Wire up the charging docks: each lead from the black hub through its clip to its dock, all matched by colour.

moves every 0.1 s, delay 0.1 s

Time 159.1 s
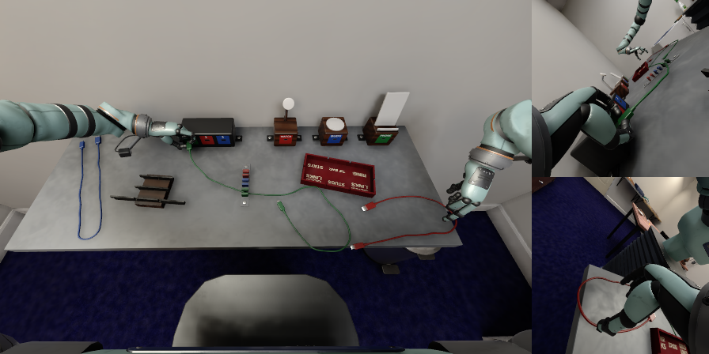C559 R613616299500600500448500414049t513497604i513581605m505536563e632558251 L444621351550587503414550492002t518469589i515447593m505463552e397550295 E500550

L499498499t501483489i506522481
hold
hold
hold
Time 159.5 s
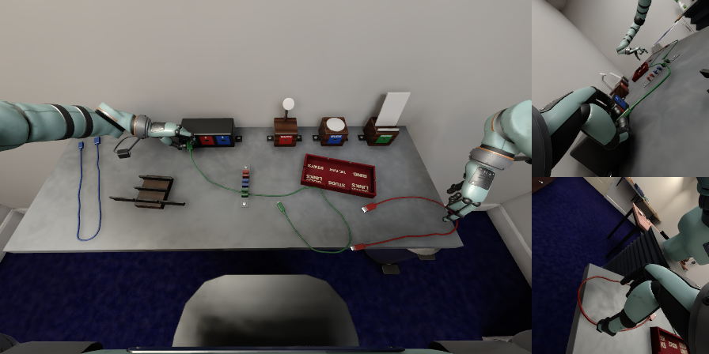C560 R613615299500600500448500414049t513497604i513581605m505536563e633558250 L444621350550586502414550492001t517468588i514447593m505462552e397549294 E500550

Lt501484491
hold
L499498498
L500498491499499501500
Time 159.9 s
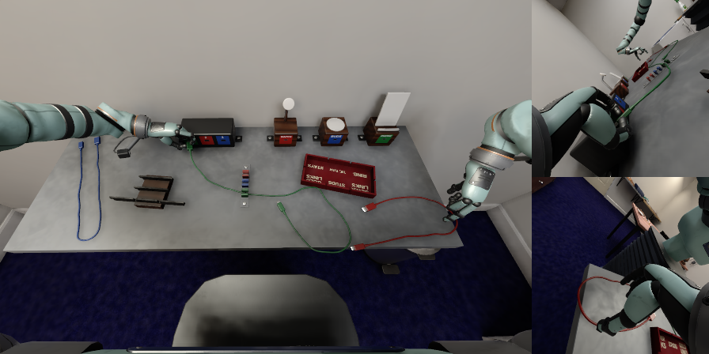C560 R613615298500600500448500414049t513497604i513581605m505536563e633558250 L444621349550586502414550492001t517468588i514447593m505462552e396549294 E500550

L500499485499499503500
L500502485500497508500
L501505486500495514500
L502506487499493518500
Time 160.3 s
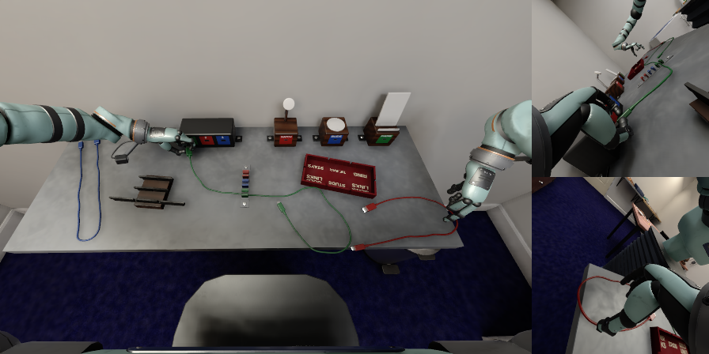C560 R613615298500600500448500414049t513497604i513581605m505536563e633558250 L444623344539592504409539487001t517469588i514447593m505462552e392542290 E500550

L501507489498493517500t500484491i506522479
L501510492498496512500
L500511495499498507500
L499506498
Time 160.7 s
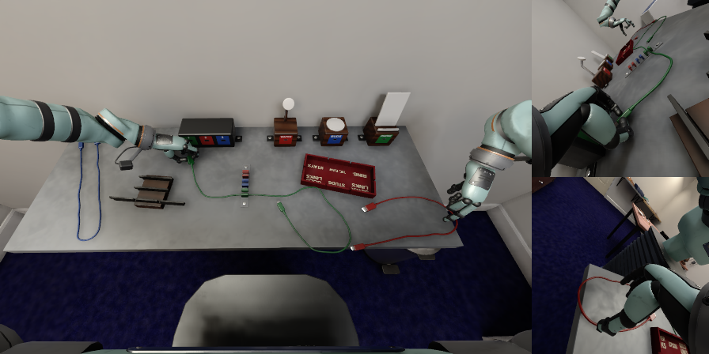C560 R613616298500600500448500414049t513497604i513581605m505536563e632558250 L444628341521598504404521479002t517469588i515447593m505462552e393537291 E500550

hold
hold
L500500499
L500500499500500501500t500488495i504518487
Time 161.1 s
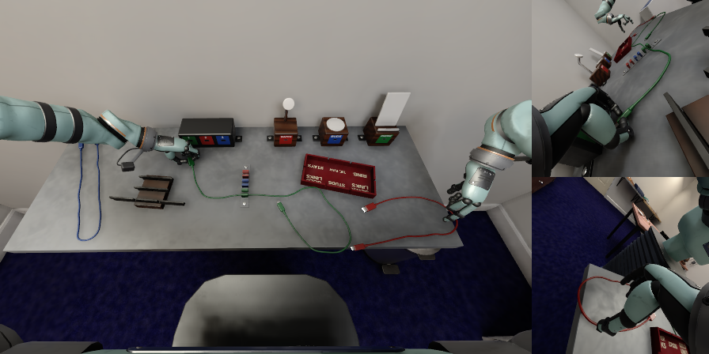C560 R613616298500600500448500414049t513497604i513581605m505536563e633558250 L444628341520598504404521479002t518469588i515447593m505462552e393537291 E500550

L500500499499500505500t500496499i501506497
L500500499498501508500t500501500i500499500
L500500499498501509500i500498500
L500499499498500509500t500502500i500498500
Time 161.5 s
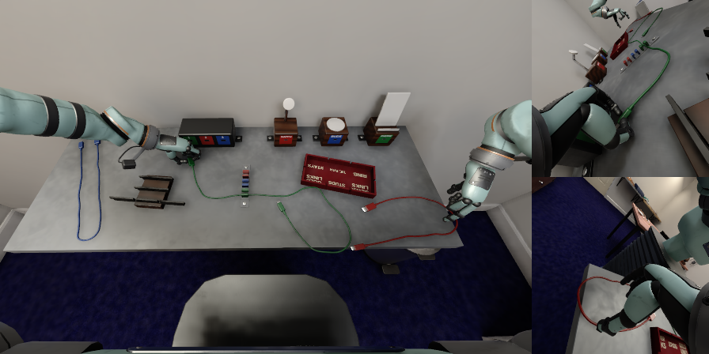C560 R613616298500600500448500414049t513497604i513581605m505536563e633558250 L444628341511599502403511479003t518470588i515446592m505462552e397533293 E500550

L501492498497499509500t500503501i500497500e510485504
L502485498496498508500t499508501i499493500m500501502e509482502
L504484499495496506500t498510502i499493499m500501505e511483503
L504488498495495504500t497509502e509489503
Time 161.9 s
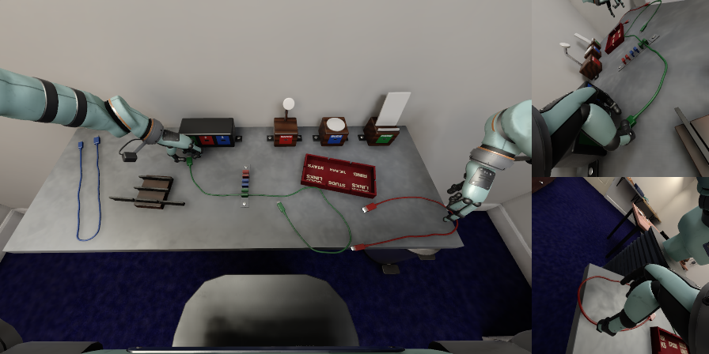C560 R613615298500600500448500414049t513497604i513581605m505536563e633558250 L445624340499600496403498475013t517477590i514440592m505463554e401526294 E500550

L503493498496497502500t497505501m500500505e506496503
Lm500500505
Lm500500505
hold
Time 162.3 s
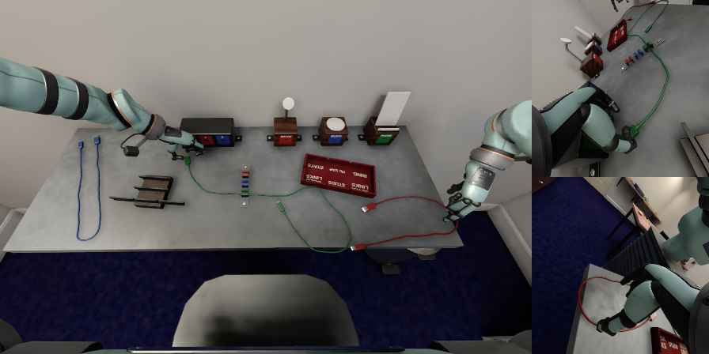C560 R613615298500600500448500414049t513497604i513581605m505536563e633558250 L445622340498600493404496473019t514482591i514438591m505464561e402524294 E500550

Lt500501500
hold
Li500501500
hold
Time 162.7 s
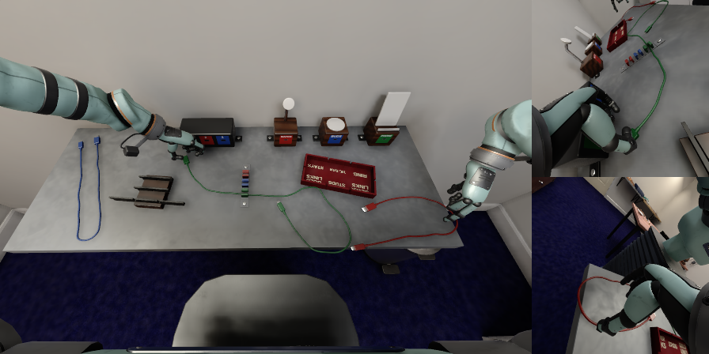C560 R613615298500600500448500414049t513497604i513581605m505536563e633558250 L445622340498600493404496473019t514483591i514438591m505463562e402524294 E500550

hold
L494502499501496500500
L491506499501493500500
L493507499e492510497
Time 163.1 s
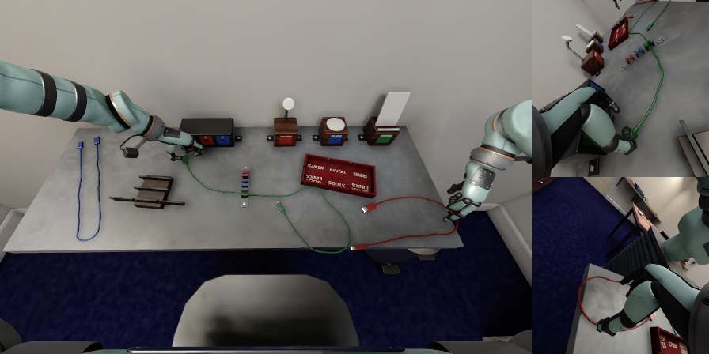C560 R613615298500600500448500414049t513497604i513581605m505536563e632558250 L444624340498600493405496468019t514483591i514439591m505463562e400525294 E500550

L497506499500499499500
L499506499
L500507499
L500508499
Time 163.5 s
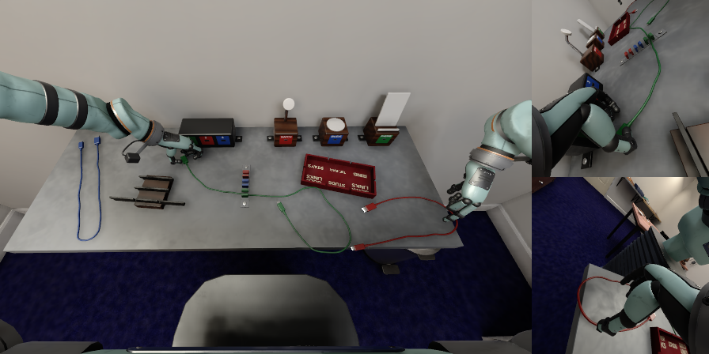C560 R613616298500600500448500414049t513497604i513581605m505536563e633558250 L443627340499600493406497467019t514483591i514439591m505463562e399529294 E500550

L499509499
L499508499
L499507499500500500500
Lt500502503
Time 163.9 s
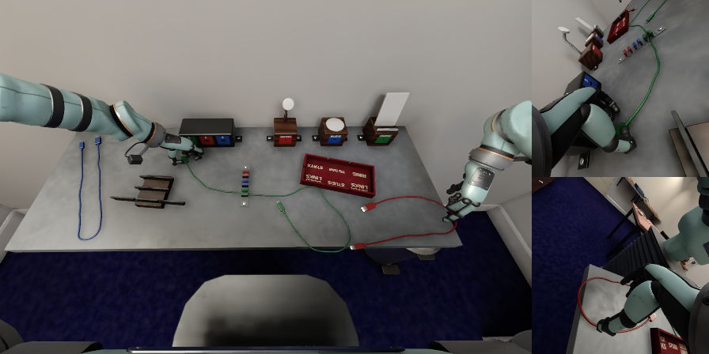C559 R613616299500600500448500414049t513497604i513581605m505536563e632558251 L443628341498600494406496467017t514481588i514439591m505463562e399530295 E500550

Lt500503503
Lt499503504
L499506498t499504504
L498499498t499504505
L498492498t500505505
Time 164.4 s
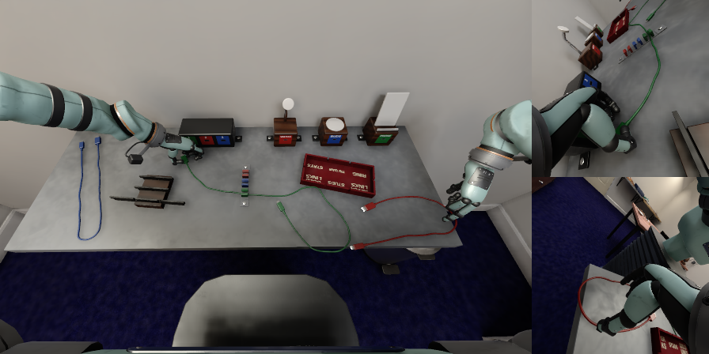C559 R613616299500600500448500414049t513497604i513581605m505536563e632558251 L443628341498600494406496467017t513481588i514439591m505463562e399529295 E500550

L498491498t500505504
Lt500502502
L499499498t500499499
L500504499t500497498
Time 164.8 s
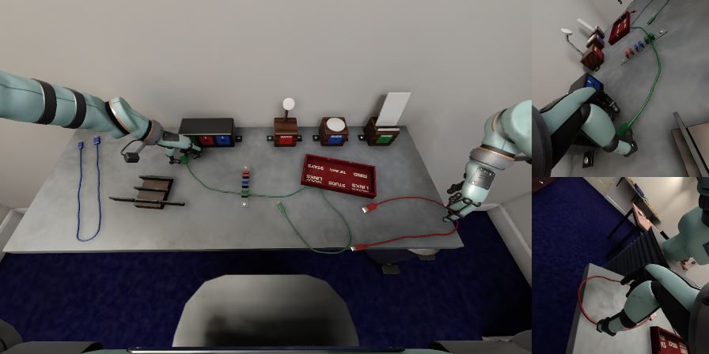C560 R613615298500600500448500414049t513497604i513581605m505536563e633558250 L443626339498600493406496467022t513486593i514439591m505463562e399528293 E500550

L500508499
L499509499
L499506499t500499499
hold
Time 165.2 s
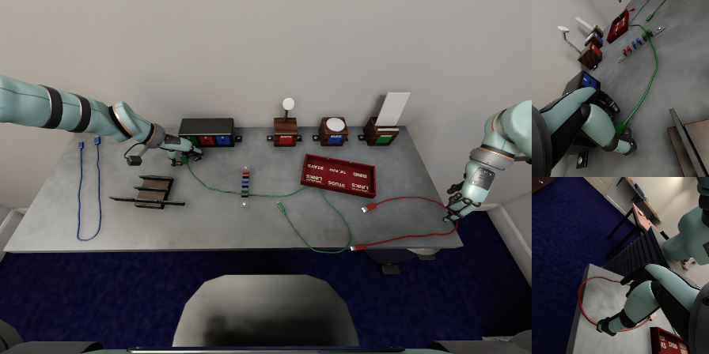C560 R613616298500600500448500414049t513497604i513581605m505536563e632558250 L443629340499600493406497467019t513483591i514439591m505463562e399531294 E500550

L499502499i500499501
hold
hold
L499502499i499498502
L499503499
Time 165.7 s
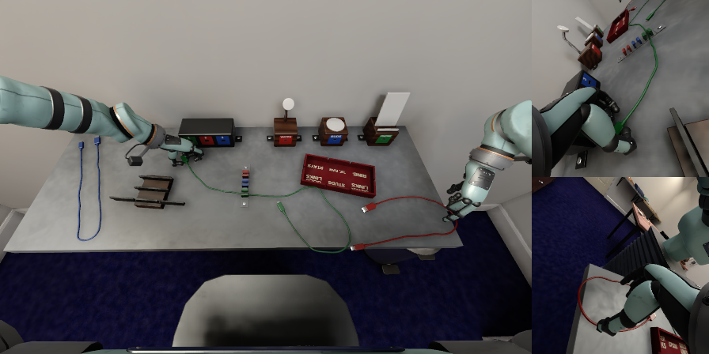C560 R613616299500600500448500414049t513497604i513581605m505536563e632558250 L443629340499600494406497467018t513482590i514440590m505463562e398531294 E500550

hold
Li499497503
Lt501501500
hold
Lt501499501i500499503
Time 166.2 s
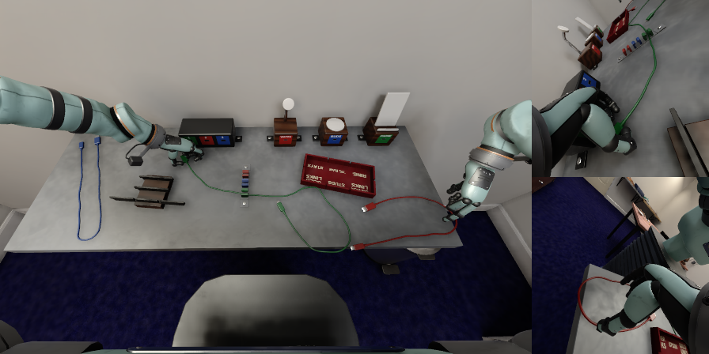C559 R613616299500600500448500414049t513497604i513581605m505536563e632558251 L443629340499600494406497467019t514483590i514440590m505463562e398531295 E500550

Lt500495501i500503502
Lt500495500i500504501
L498504498i500504501
Lt500497500i500504501
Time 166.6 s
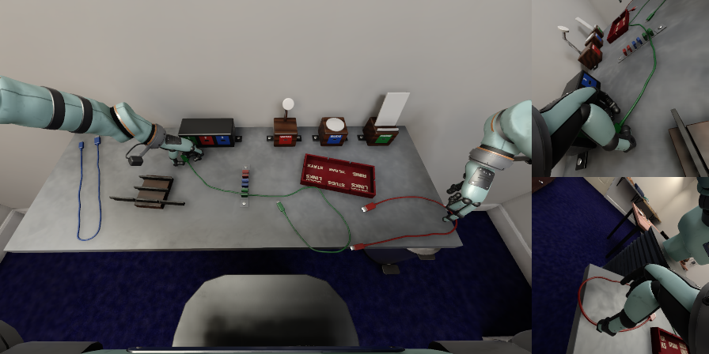C560 R613616299500600500448500414049t513497604i513581605m505536563e632558250 L443629340499600494406497467013t514479590i514443590m505463562e398531294 E500550

Li500504501
Lt500498500
Lt500497500i500504501
hold
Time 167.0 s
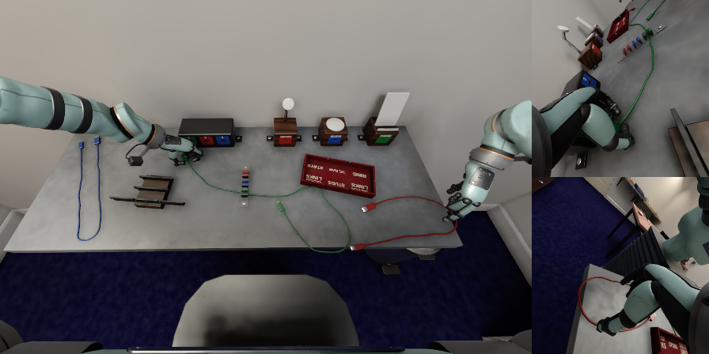C560 R613616299500600500448500414049t513497604i513581605m505536563e632558250 L443629340499600494406497466009t514476590i515446590m505463562e398531294 E500550

Lt500497500i500503501
Lt500497500i500503501
Li500503501
Lt500497501
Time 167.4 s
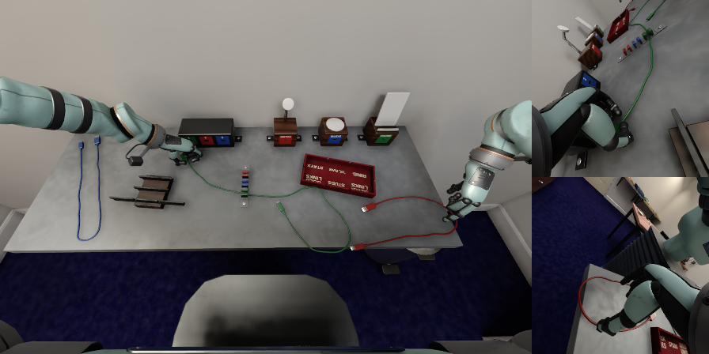C560 R613616299500600500448500414049t513497604i513581605m505536563e632558250 L443629340499600494406497466005t514473590i515449590m505463562e398531294 E500550

Li500503502
Lt500498501i500503502
Lt500497500i500504501
Li500504501
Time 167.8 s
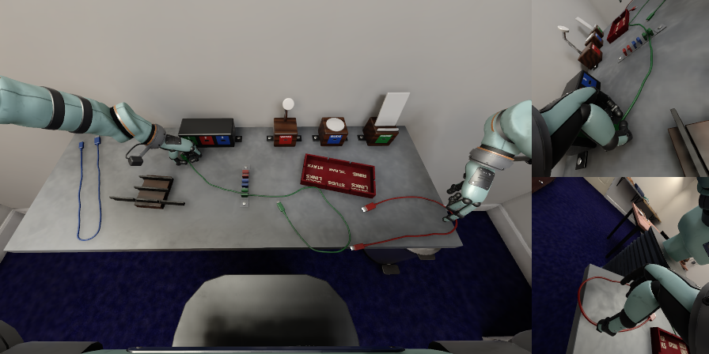C559 R613616299500600500448500414049t513497604i513581605m505536563e632558250 L443629340499600494406497466001t514471590i515452591m505463562e398531294 E500550

Lt500497500i500504501
Lt500497500i500504501
Lt500497501
Lt501496500i501504500
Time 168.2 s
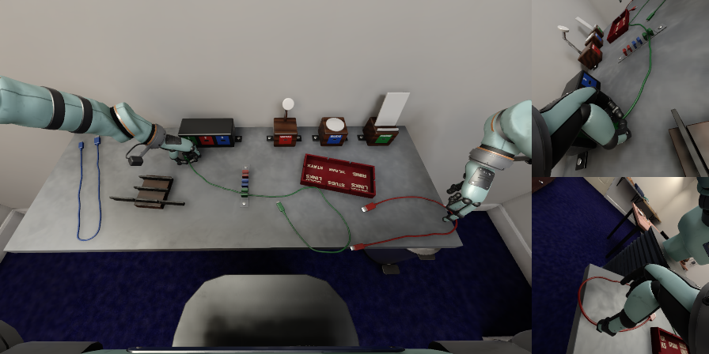C560 R613616299500600500448500414049t513497604i513581605m505536563e632558250 L443629340499600494406497466000t514469590i516455591m505463562e398531294 E500550

hold
Lt501498500i500500501
Lt502493496i501507496m500500499
Lt503484490i503514490m500500497
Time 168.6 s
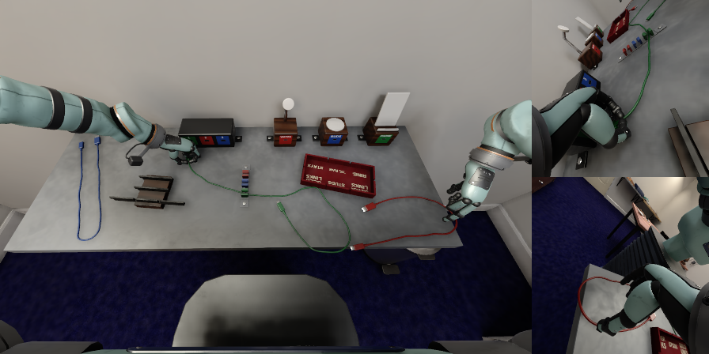C560 R613616299500600500448500414049t513497604i513581605m505536563e632558250 L443629340499600494406497466000t514468590i516455591m505463562e398531294 E500550

Lt505477483i505521483
Lm500500497
L498500498i505520484m500500497
L498495498
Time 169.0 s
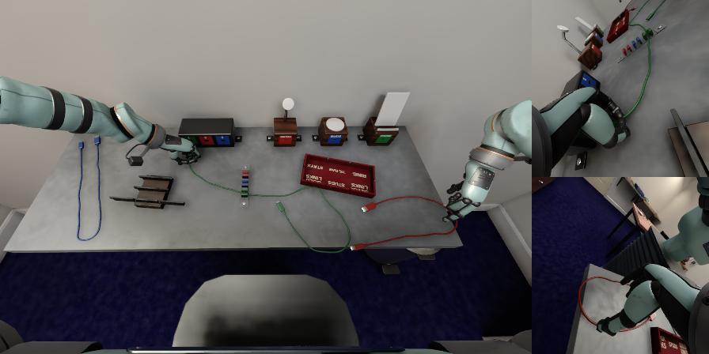C560 R613616299500600500448500414049t513497604i513581605m505536563e632558250 L443629340499600493406497467000t514466589i516456590m506463558e398531294 E500550

L498489499m500500497
L499484499t504480486i504519486
L500487498t503484489i503516489m500500497
Lt502487492i502512492
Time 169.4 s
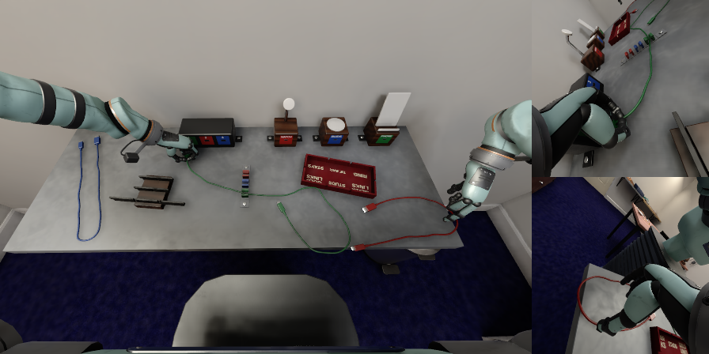C560 R613615298500600500448500414049t513497604i513581605m505536563e633558250 L443625340499600494406497467000t514467590i516456591m506463555e398527293 E500550

Lt502489493i502511493m500500498
L499499500m500499498
Lt502488493i502512493
L499503499t502487492i502512492
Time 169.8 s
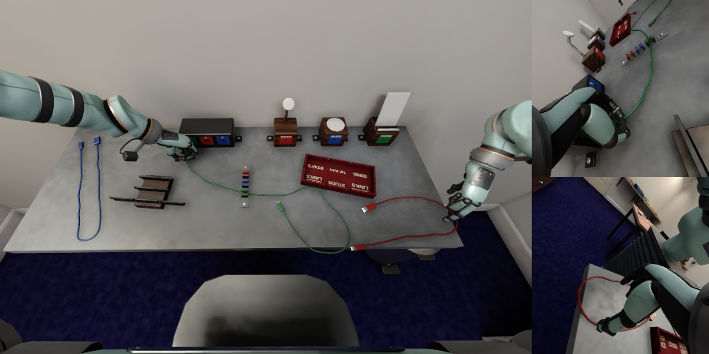C560 R613616298500600500448500414049t513497604i513581605m505536563e633558250 L443625340499600493406496467000t514467590i516456591m506462553e399527293 E500550

L499507499i503513492
L500506499t503486491i503513491
L500502499
L499500499t503485491
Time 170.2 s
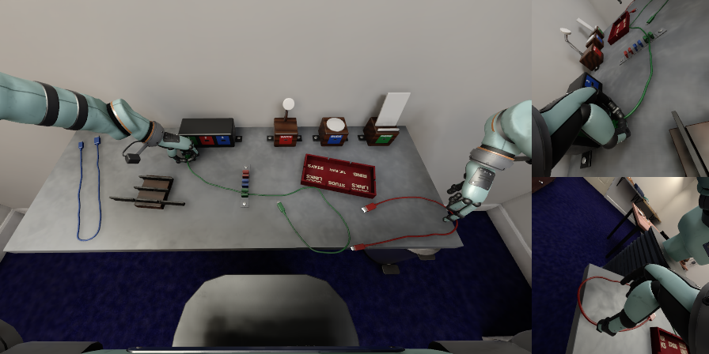C560 R613616298500600500448500414049t513497604i513581605m505536563e633558250 L443627340499600493406496467000t514467590i516456591m506462552e399529293 E500550

Lt503486492
Lt502488493i502511493
hold
hold
Lt502493495i501506495m500500502
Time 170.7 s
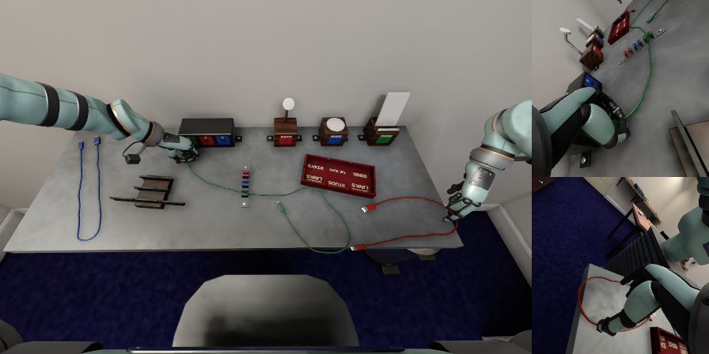C560 R613616298500600500448500414049t513497604i513581605m505536563e633558250 L443627340499600493406496467000t514467591i516456592m506462552e399529293 E500550

Lt500504499i499493499m500501505
Lt499515500i497482500m500501508
Lt499518502i497480501m500501507
Lm500500505
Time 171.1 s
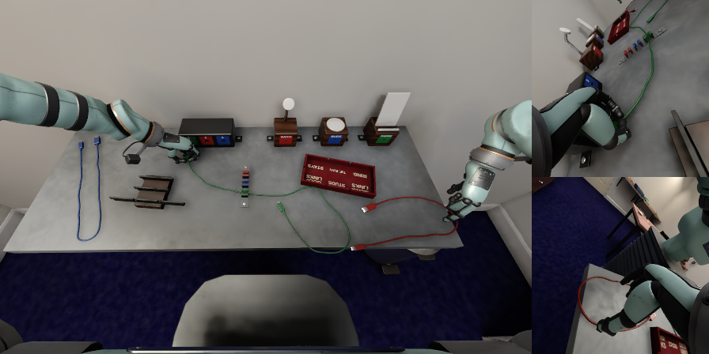C560 R613616298500600500448500414049t513497604i513581605m505536563e633558250 L443627340499600493406496467008t514475590i515445591m506464559e399529293 E500550

Lt500507500i499494500
Li500499500
hold
hold
hold
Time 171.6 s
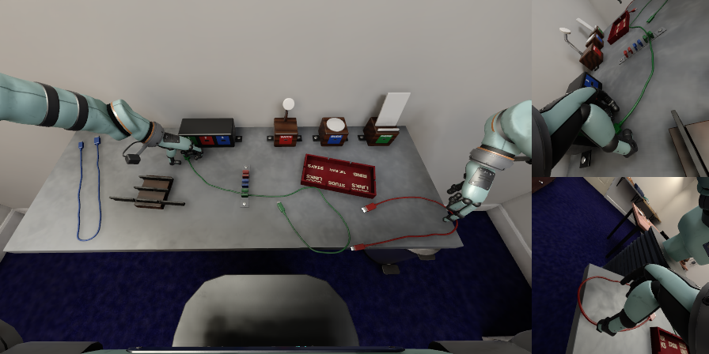C560 R613616298500600500448500414049t513497604i513581605m505536563e633558250 L443627340499600493406496467023t514486591i514436592m506463562e399529293 E500550

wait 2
L501497499
L503494500
L503488500
L503482500
L501486499
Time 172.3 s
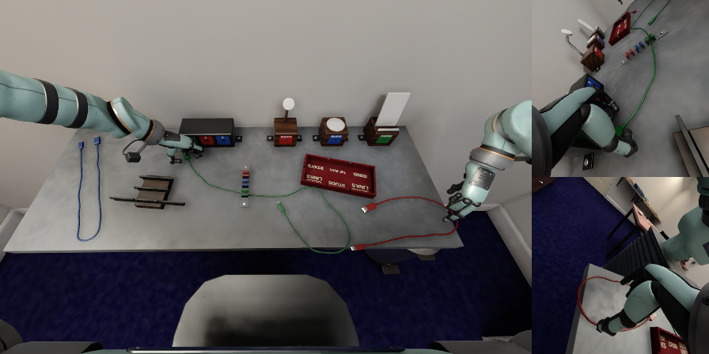C560 R613616298500600500448500414049t513497604i513581605m505536563e633558250 L444624340499600493406496467023t514486591i514436592m506463562e399525293 E500550

hold
hold
hold
L498498505500495500500t500499500i500501500
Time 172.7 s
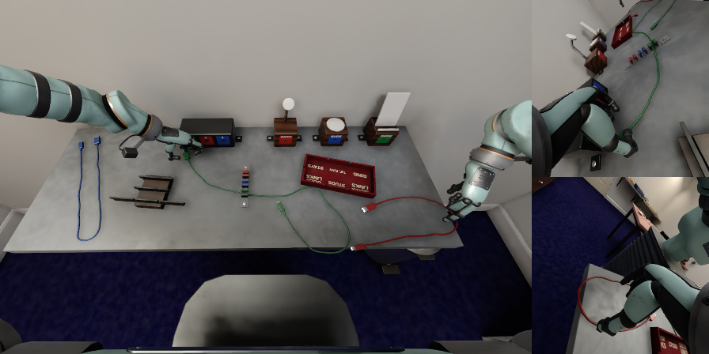C560 R613616298500600500448500414049t513497604i513581605m505536563e633558250 L444622340499600493406496467023t514486591i514436592m506463562e399525293 E500550

L496498509500489500500t500495499i501505499m500500499
L495498510500488500500t500498500i500502500m499500500
L495498508500489500500t500496499i500505499
L497498504t500491498i501509497m500500498
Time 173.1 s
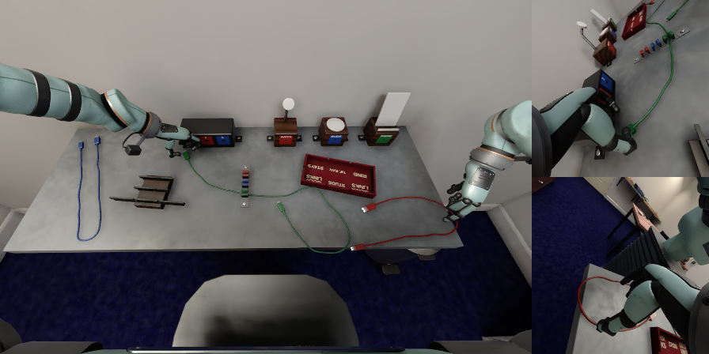C560 R613616298500600500448500414049t513497604i513581605m505536563e633558250 L442622344500600493413496452019t514482590i514439591m505463562e400524293 E500550

L499498501500498500500t500501500i500501500m500500501
Lt500503501i499496501
hold
L499500498500501500500
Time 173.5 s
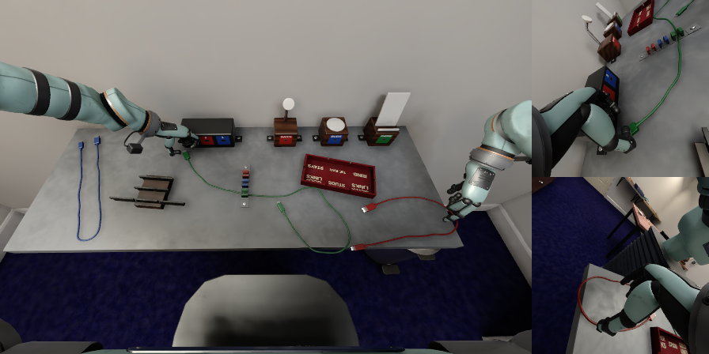C560 R613616298500600500448500414049t513497604i513581605m505536563e633558250 L442621345500600493413496450018t514482591i514439591m505463563e400524293 E500550

L498507497500503501500i500499500
L498513497500505501500
L499513498500504500500
L499510499
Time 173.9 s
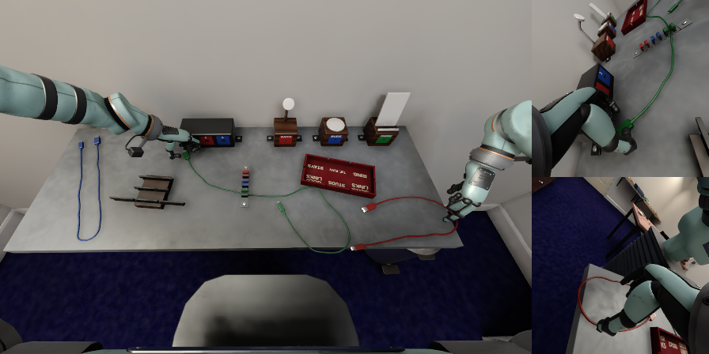C560 R613616298500600500448500414049t513497604i513581605m505536563e633558250 L442626344499600492411495455019t514483591i514438591m505463563e400528294 E500550

L499510499
L499509499
L499505499
hold
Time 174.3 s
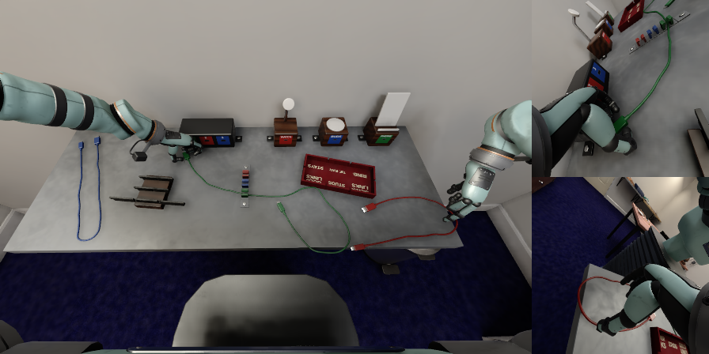C560 R613616298500600500448500414049t513497604i513581605m505536563e632558250 L442629345499600493411496455019t514483591i514439590m505463563e400531295 E500550

hold
L499503499i499499502
L498503500
hold
Li499498503
hold
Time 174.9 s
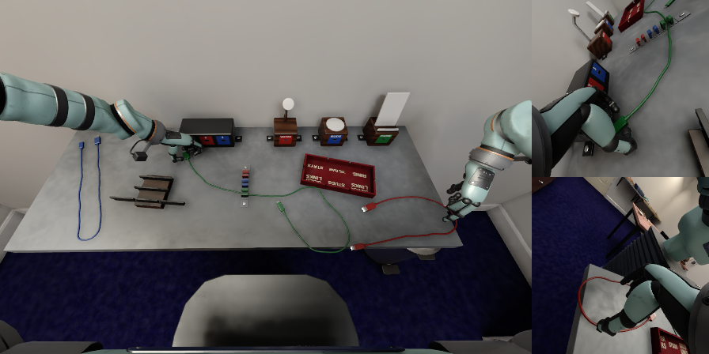C559 R613616299500600500448500414049t513497604i513581605m505536563e632558251 L442629345499600493411496455019t514483591i514440590m505463563e400531296 E500550

hold
Lt500495500i500503502
hold
Li500504501
Lt500497500i500504501
Li500504501
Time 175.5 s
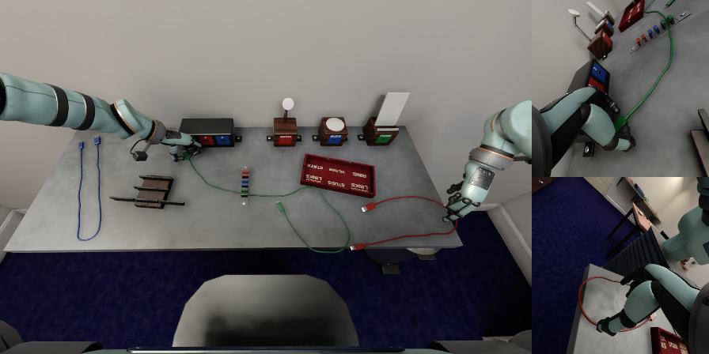C560 R613616299500600500448500414049t513497604i513581605m505536563e632558250 L442629345499600493411496455013t514479590i514443590m505463563e400531295 E500550

Lt500498500
Lt500498500i500503501
Lt501497500i500503501
Lt501497500i500503501
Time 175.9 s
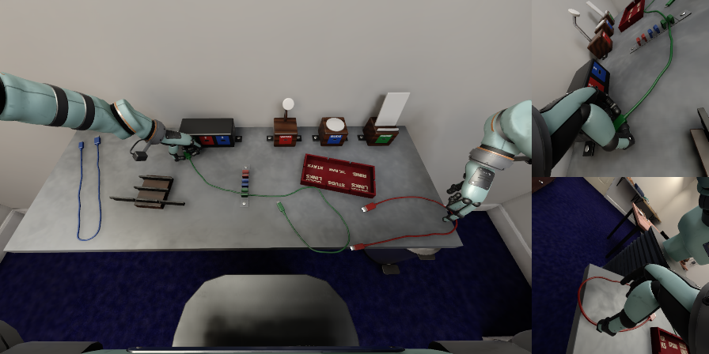C560 R613616299500600500448500414049t513497604i513581605m505536563e632558250 L442629345499600493411496455009t514476590i515445590m505463563e400531295 E500550

Li500503501
Lt500497500i500503501
Li500503501
Lt500498499i500503500m500500499
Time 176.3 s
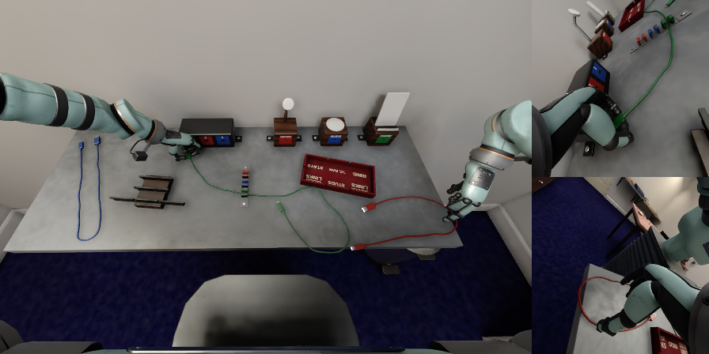C560 R613616299500600500448500414049t513497604i513581605m505536563e632558250 L442629345499600493411496455006t515474590i515447591m505463563e400531295 E500550

Lt501489494i502511495m500500498
Lt503480488i504519488m500500497
L498503498t503479486i504520487
L498501498t503478486i504521487m500500497
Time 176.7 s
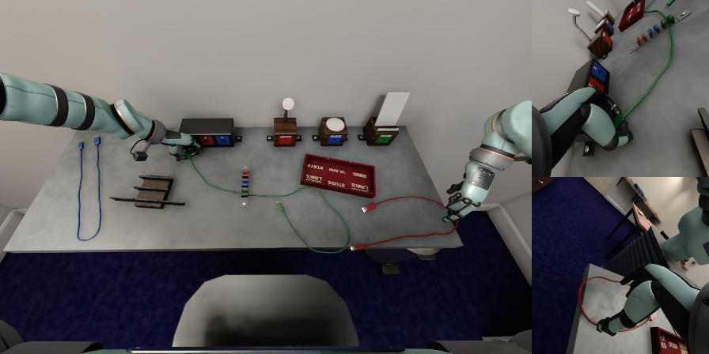C560 R613616299500600500448500414049t513497604i513581605m505536563e632558250 L442629345499600493411496455004t515472590i515448590m505463560e400531295 E500550

L498497498i504521487
L498491498m500500497
L499485498i504521485
L500485498
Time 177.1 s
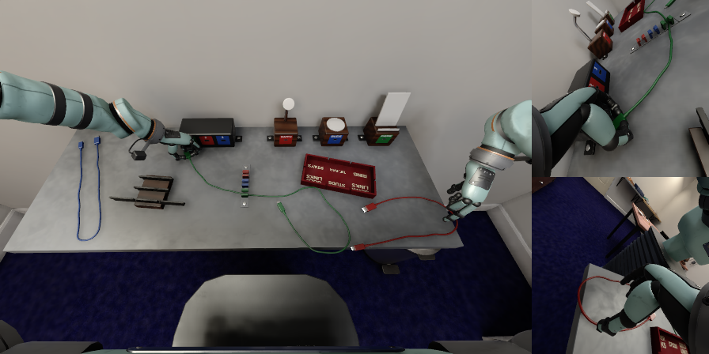C560 R613615298500600500448500414049t513497604i513581605m505536563e633558250 L442627345499600493411496455004t515472591i515448591m505463557e400528294 E500550

Lt503478484m500500498
hold
hold
L503494495500506499500m500499498
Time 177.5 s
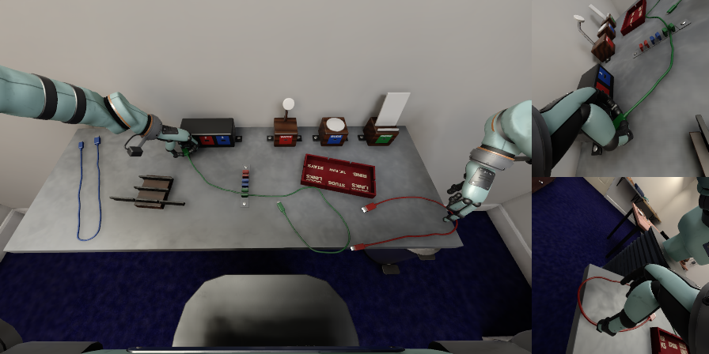C560 R613616298500600500448500414049t513497604i513581605m505536563e633558250 L442625345499600493411495455004t515472591i515448591m505463555e400527294 E500550

L506489491500512499500
L508487488500515499500e495500496
L508487488500517499500
L505491493500517499500
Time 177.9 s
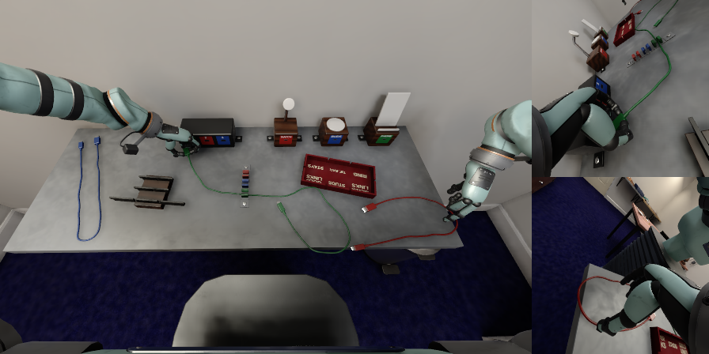C560 R613615298500600500448500414049t513497604i513581605m505536563e633558250 L444621341499600493404497472004t515472591i515448591m505462553e398526293 E500550

L502496500499515499500
L499500505499513499500
L497502507499513499500
L496502507500512500500
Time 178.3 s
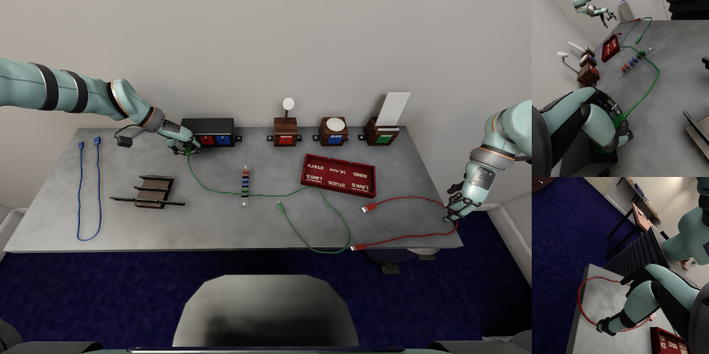C560 R613615298500600500448500414049t513497604i513581605m505536563e633558250 L445620342498600492400498494004t515472591i515448591m505462553e401529296 E500550

L497502506500510500500
L498500503500506500500
hold
L499499499
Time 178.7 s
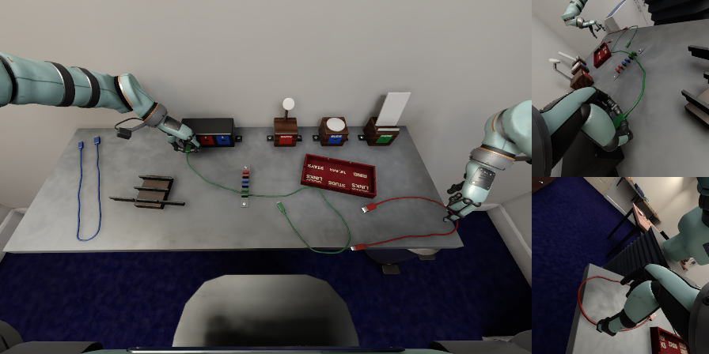C560 R613615298500600500448500414049t513497604i513581605m505536563e633558250 L444621344497600492400497507004t515472591i515448591m505462553e404532297 E500550

hold
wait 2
L499499501501500499500
L499500504502500499500
L499500505
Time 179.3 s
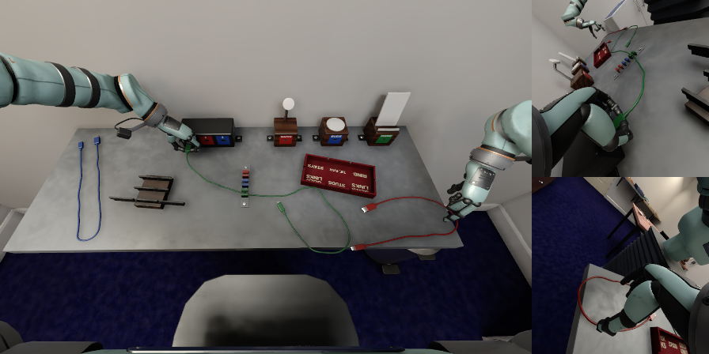C560 R613615298500600500448500414049t513497604i513581605m505536563e633558250 L444621345498600493400498506004t515472591i515448591m505462553e404533298 E500550

L499499505501500500500
L499498504
L499498503t502478486i505523483
L498499504t501479489
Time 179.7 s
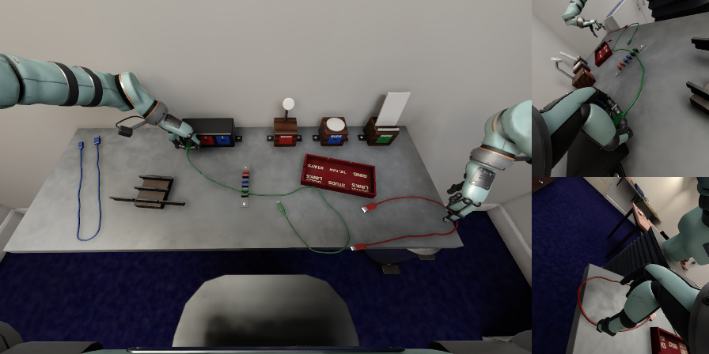C560 R613615298500600500448500414049t513497604i513581605m505536563e632558250 L444621347498600494400498506002t517470588i515448591m505462553e404534299 E500550

L498499505
L498499506
L498499506
Li505524481
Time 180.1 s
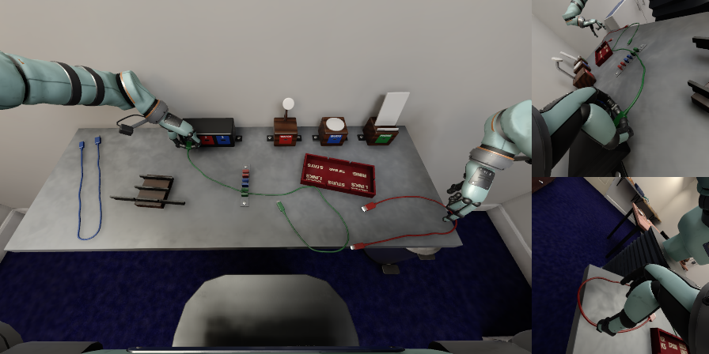C559 R613616299500600500448500414049t513497604i513581605m505536563e632558251 L444621349498600494400498506001t518469589i515448592m505462553e405535300 E500550

hold
L498500501
L499500498
hold
